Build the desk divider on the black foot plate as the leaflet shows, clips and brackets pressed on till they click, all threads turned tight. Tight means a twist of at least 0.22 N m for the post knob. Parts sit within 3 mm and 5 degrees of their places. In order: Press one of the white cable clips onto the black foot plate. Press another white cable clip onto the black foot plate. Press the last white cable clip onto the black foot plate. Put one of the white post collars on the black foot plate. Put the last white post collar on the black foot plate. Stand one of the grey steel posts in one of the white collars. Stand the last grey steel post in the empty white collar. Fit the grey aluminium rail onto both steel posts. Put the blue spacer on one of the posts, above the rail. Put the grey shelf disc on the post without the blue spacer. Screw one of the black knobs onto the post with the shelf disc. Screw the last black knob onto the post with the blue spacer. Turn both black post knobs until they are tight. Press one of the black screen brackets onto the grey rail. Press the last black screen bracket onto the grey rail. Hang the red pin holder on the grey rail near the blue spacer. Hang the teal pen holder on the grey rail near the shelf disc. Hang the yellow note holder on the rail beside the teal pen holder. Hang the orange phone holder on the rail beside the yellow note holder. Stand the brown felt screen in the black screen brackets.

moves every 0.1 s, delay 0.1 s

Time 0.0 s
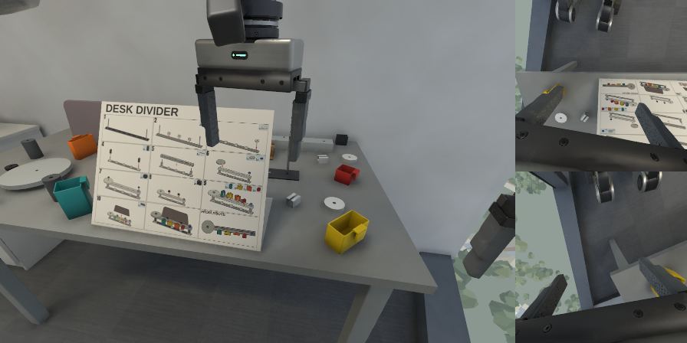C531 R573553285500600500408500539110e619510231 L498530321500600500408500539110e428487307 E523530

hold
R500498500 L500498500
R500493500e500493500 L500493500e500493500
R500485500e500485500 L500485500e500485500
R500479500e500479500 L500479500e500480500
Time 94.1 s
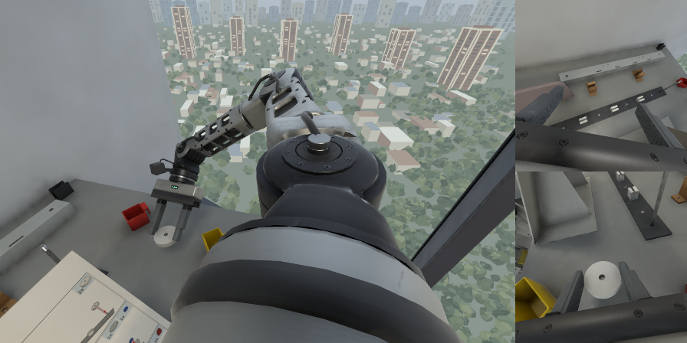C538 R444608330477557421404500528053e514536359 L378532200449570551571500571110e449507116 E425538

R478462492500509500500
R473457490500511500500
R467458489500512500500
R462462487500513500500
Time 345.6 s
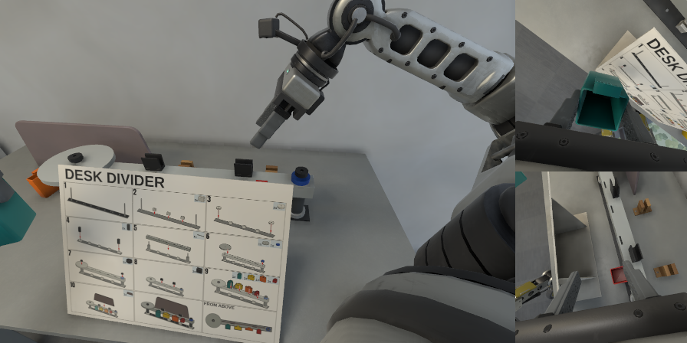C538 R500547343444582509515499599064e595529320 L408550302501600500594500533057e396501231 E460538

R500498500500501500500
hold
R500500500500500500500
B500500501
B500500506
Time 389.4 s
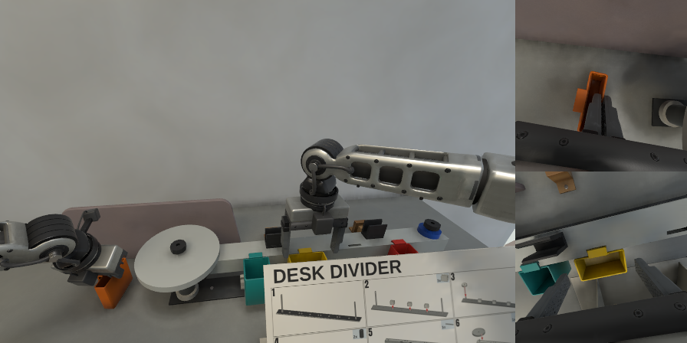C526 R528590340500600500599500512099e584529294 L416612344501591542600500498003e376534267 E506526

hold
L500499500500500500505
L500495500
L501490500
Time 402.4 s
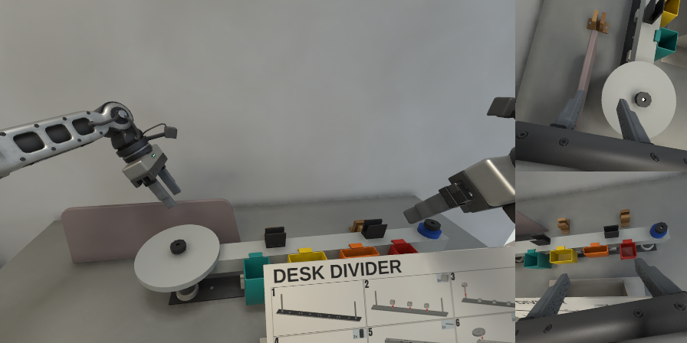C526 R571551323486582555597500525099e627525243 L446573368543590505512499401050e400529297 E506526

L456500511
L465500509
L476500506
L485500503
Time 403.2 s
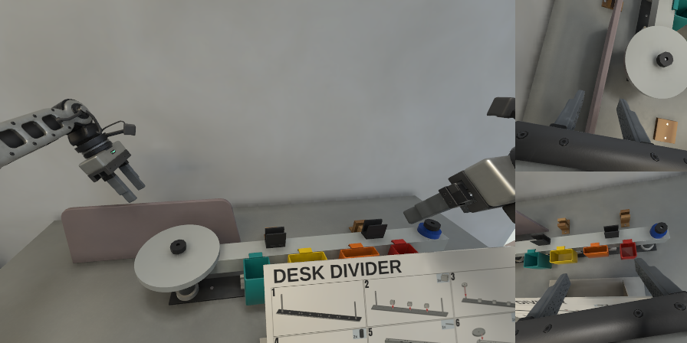C526 R571551323486582555597500525099e627525243 L423573373542590505512500401050e403530299 E506526

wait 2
L502503501
L503508501500501500500
L506515502
L509520502
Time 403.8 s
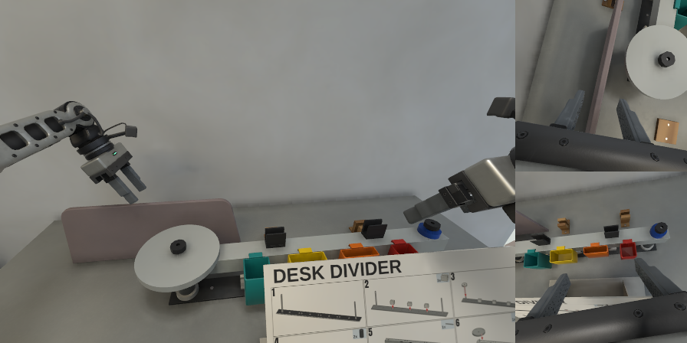C526 R571551323486582555597500525099e627525243 L424575373542591504511500401050e403530299 E506526

L509520502
L507517501
L506515501
L506515501
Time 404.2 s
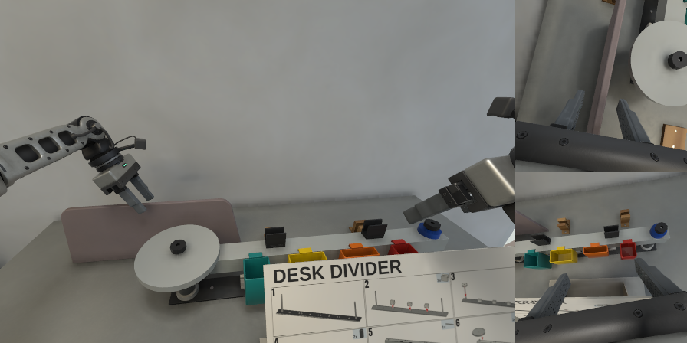C526 R571551323486582555597500525099e627525243 L427583374542591504511499401050e404534299 E506526

L505512501
L503509500
L502505500
hold
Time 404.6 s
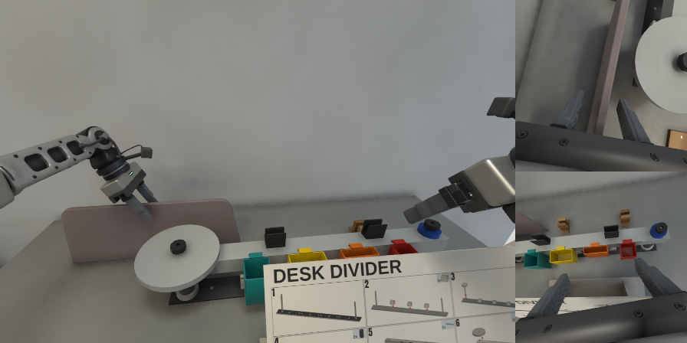C526 R571551323486582555597500525099e627525243 L429588374542591504511499401050e404536300 E506526

L500500500
hold
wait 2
L500500500500501500460
L500500500500501500460
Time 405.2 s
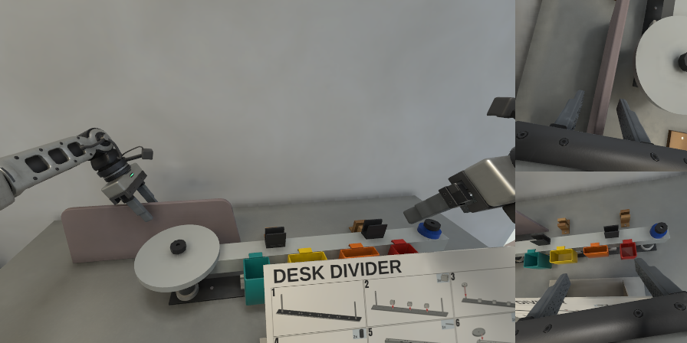C526 R571551323486582555597500525099e627525243 L429589374542591504511500401050e404537300 E506526

L500500500500500500479
L500500500
hold
L500500500500500500495
L500498500
L500494500
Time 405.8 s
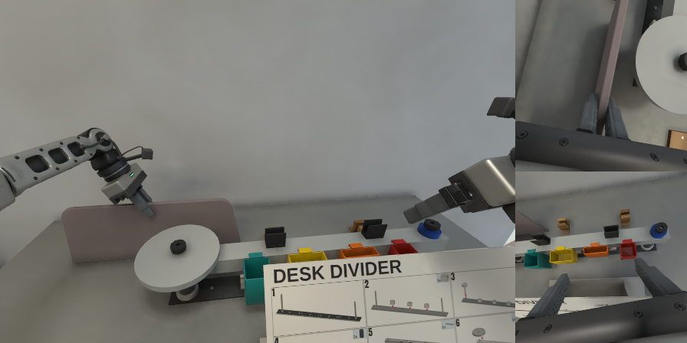C526 R571551323486582555597500525099e627525243 L429589374542590504511500401012e404537300 E506526

L500487500
L500479500
L500473500
L500472500
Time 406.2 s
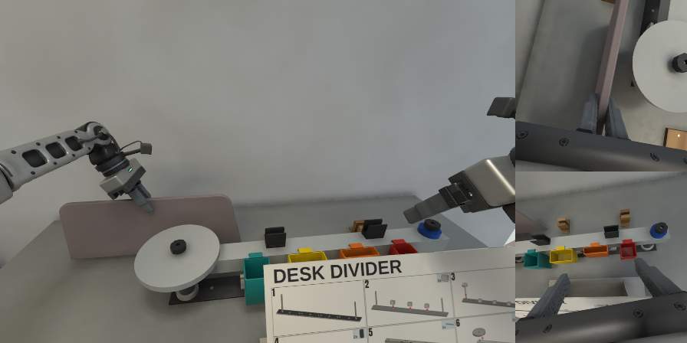C526 R571551323486582555597500525099e627525243 L429584374542591504510500401012e404535300 E506526

L501477500
L500484500
L500491500
hold
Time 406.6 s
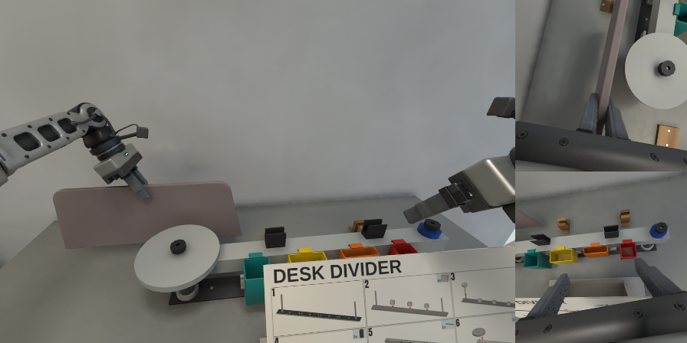C526 R571551323486582555597500525099e627525243 L429574374542591504510500401012e405530300 E506526

hold
hold
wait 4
L503496499
L507491498
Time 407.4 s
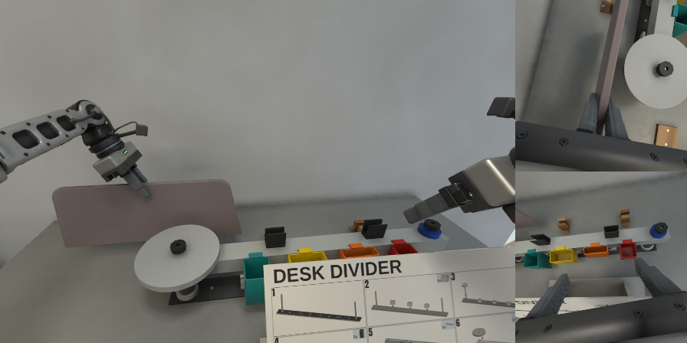C526 R571551323486582555597500525099e627525243 L429574374542591504510500401012e405530300 E506526

L514482497
L520475496e501485499
L527467495
L532461494
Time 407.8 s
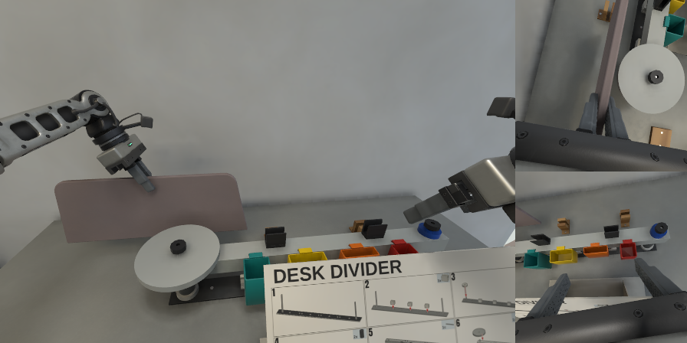C526 R571551323486582555597500525099e627525243 L435567373542591504511499401012e405527299 E506526

L534458494
L534458494
L535458494
L535458493
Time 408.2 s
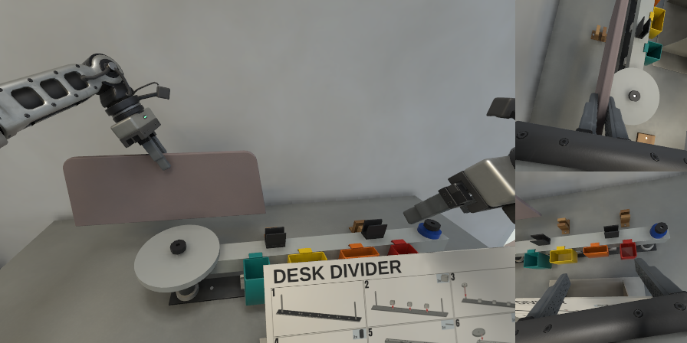C526 R571551323486582555597500525099e627525243 L449550370542591504511500401012e409519300 E506526

L537460493
L539464493
L544471493
L548477492
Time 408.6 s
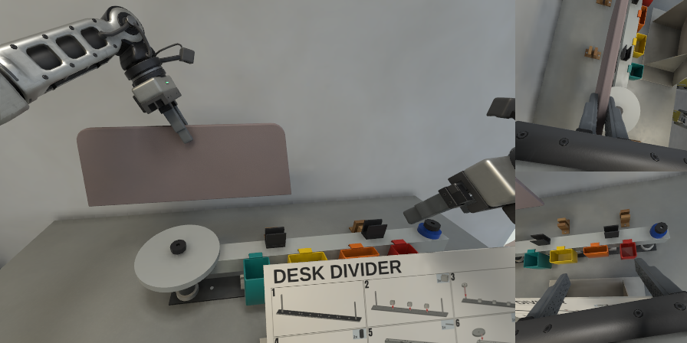C526 R571551323486582555597500525099e627525243 L465533367542591504511499401012e419510302 E506526

L550486491
L552493490
L553499490
L553503490
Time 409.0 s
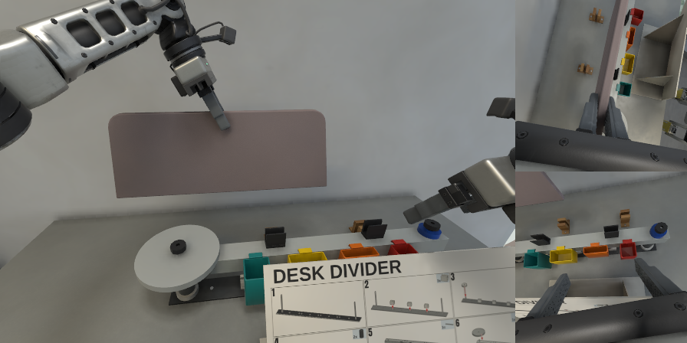C526 R571551323486582555597500525099e627525243 L487527364542591504511500401012e431506304 E506526

L552508490
L551511491500500499500e528499502
L550513491
L549515491
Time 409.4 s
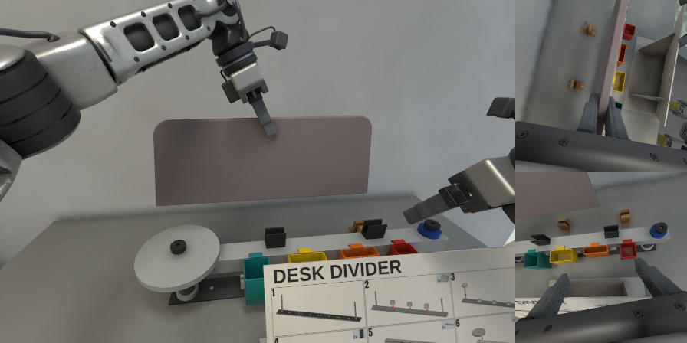C526 R571551323486582555597500525099e627525243 L510530359543590504511499401012e443506305 E506526

L549518491
L548518492500499500500
L541515492
L533512493
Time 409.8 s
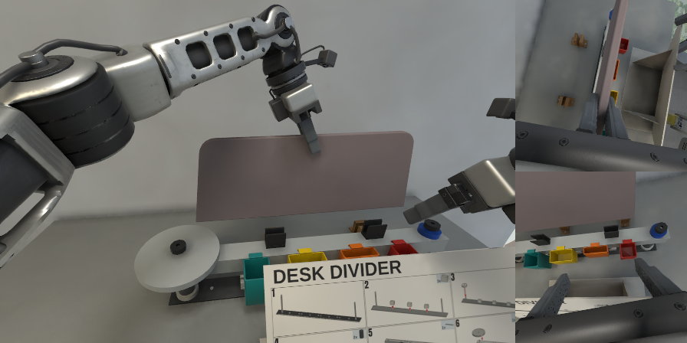C526 R571551323486582555597500525099e627525243 L531538356543590504511499401012e458508305 E506526

L522507496
L514505498
L506502499
hold
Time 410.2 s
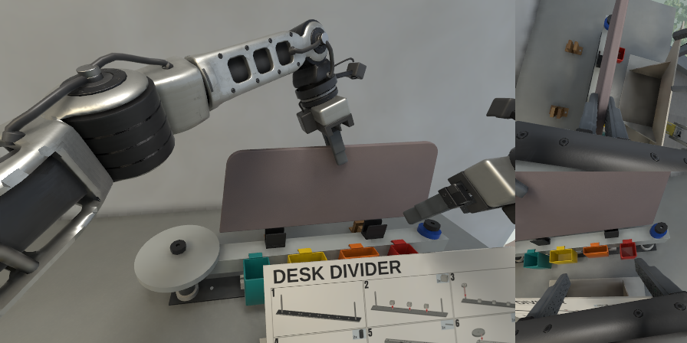C526 R571551323486582555597500525099e627525243 L542542354543590504512499401012e468511303 E506526

hold
hold
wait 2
L499498500
hold
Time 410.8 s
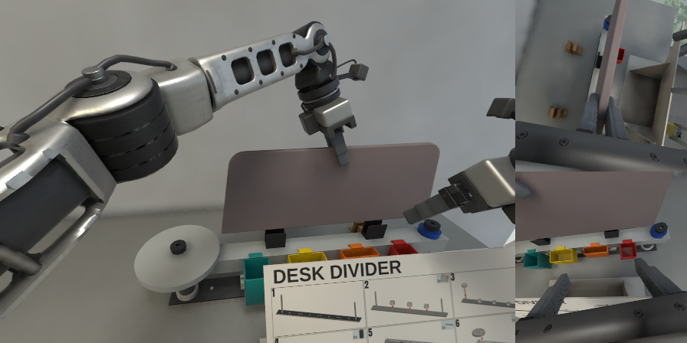C526 R571551323486582555597500525099e627525243 L542542353543590504512499401012e468511303 E506526

hold
hold
L501503503
L502507505501500501500
L502510505
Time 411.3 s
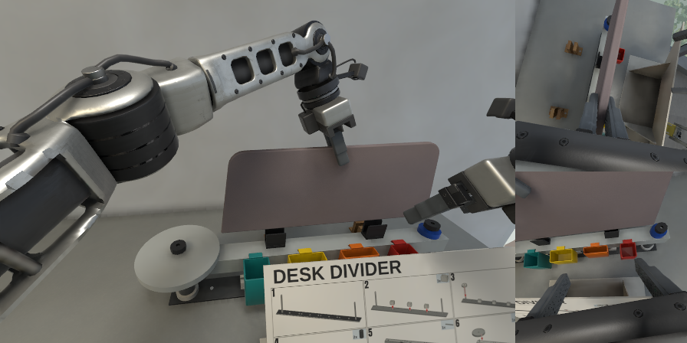C526 R571551323486582555597500525099e627525243 L542542354543590504512499401012e468511303 E506526

L501510504
L500510502
L500510500
L499508500
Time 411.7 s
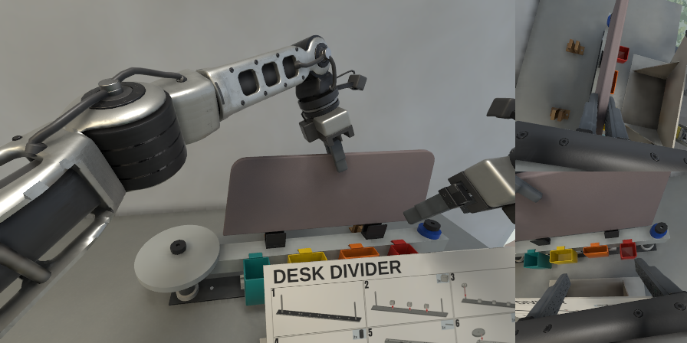C526 R571551323486582555597500525099e627525243 L543547356542591505512500401012e470514304 E506526

L499507500
hold
hold
hold
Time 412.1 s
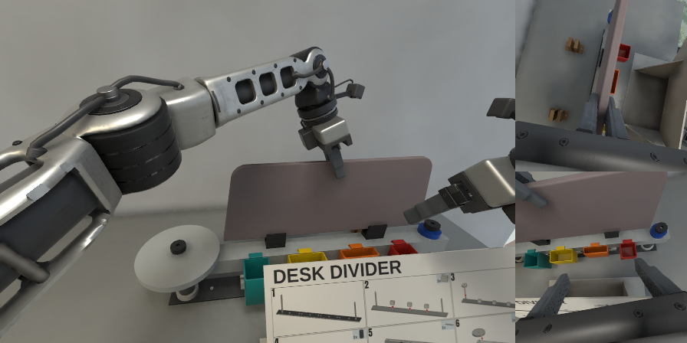C526 R571551323486582555597500525099e627525243 L543550356542591505512500401012e468515305 E506526

L500502500
L500506500
L499508500
L499508500
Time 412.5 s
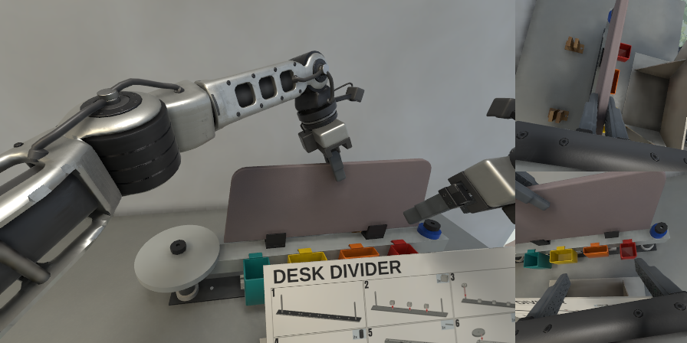C526 R571551323486582555597500525099e627525243 L543552356542591505512500401012e468515305 E506526

L500506500
L500505500
hold
hold
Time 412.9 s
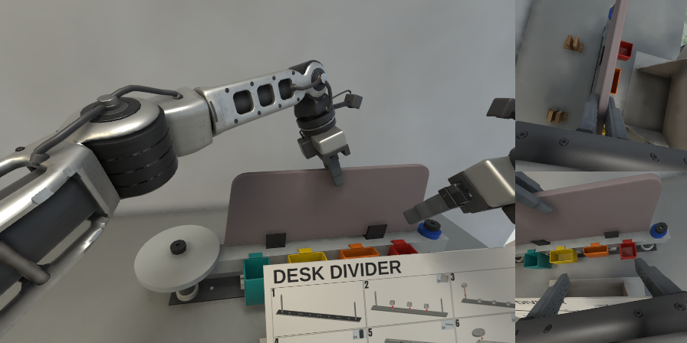C526 R571551323486582555597500525099e627525243 L543555356542591505512500401012e466517306 E506526

hold
L500500499500500501500
L500500500500500501522
hold
hold
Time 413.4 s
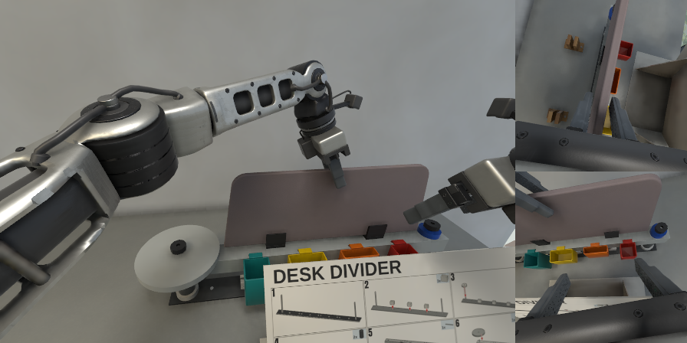C526 R571551323486582555597500525099e627525243 L543555356542591505512500401034e466517306 E506526

hold
hold
L498495499
L496489499
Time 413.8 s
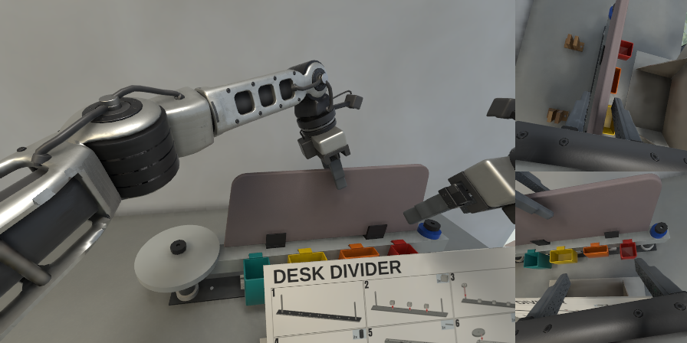C526 R571551323486582555597500525099e627525243 L543555356541591505512500401034e467517306 E506526

L492481499
L490476499
L491479499
L494486500
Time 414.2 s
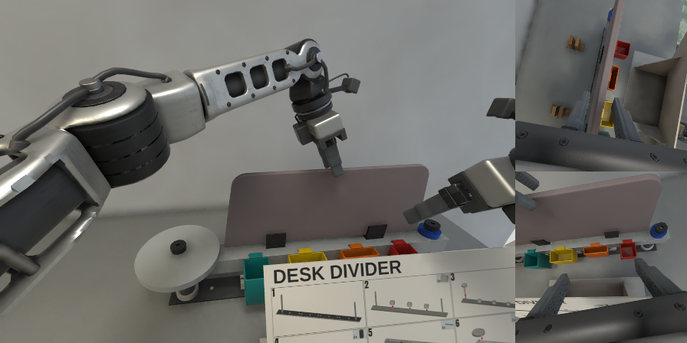C526 R571551323486582555597500525099e627525243 L539546355541591505512500401034e465513305 E506526

L497493500
hold
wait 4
L500501500
hold
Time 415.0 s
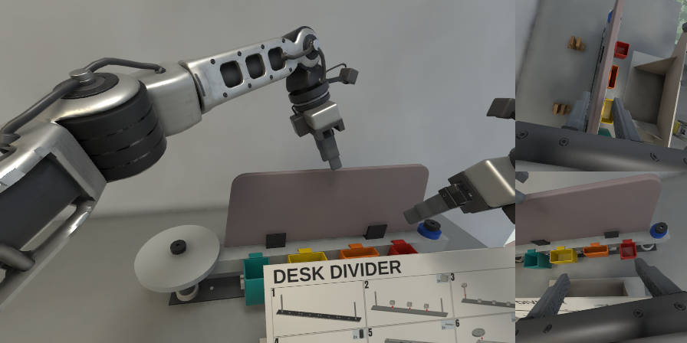C526 R571551323486582555597500525099e627525243 L538544355541591505512500401034e464511305 E506526

hold
hold
L498496498
L496491494
L492482489
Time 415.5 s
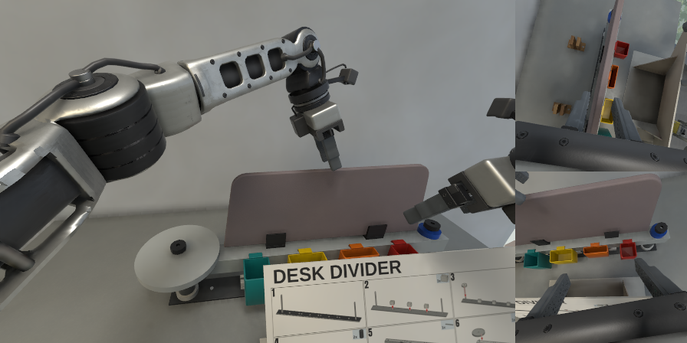C526 R571551323486582555597500525099e627525243 L538543355541591505512500401034e463511305 E506526

L487475484
L483467479
L482463476
L483465477
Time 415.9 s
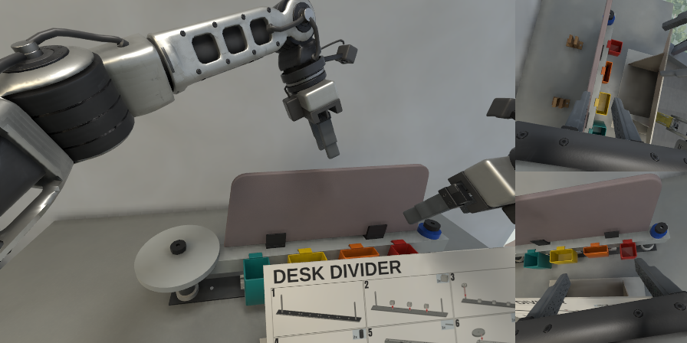C526 R571551323486582555597500525099e627525243 L533533348541591505512500401034e455505304 E506526

L486471481
L490480487
L494488493
L497495497
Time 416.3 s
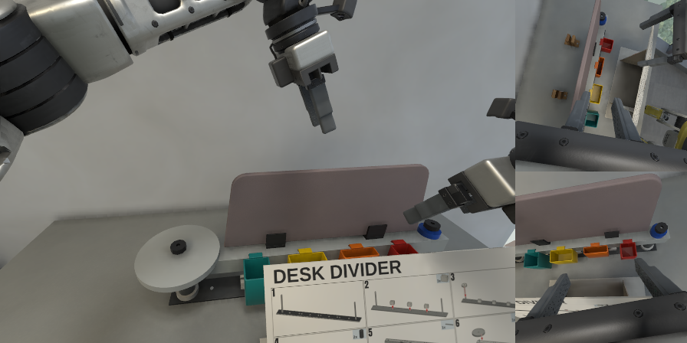C526 R571551323486582555597500525099e627525243 L527520340542591505512501401034e448498302 E506526

hold
hold
hold
hold
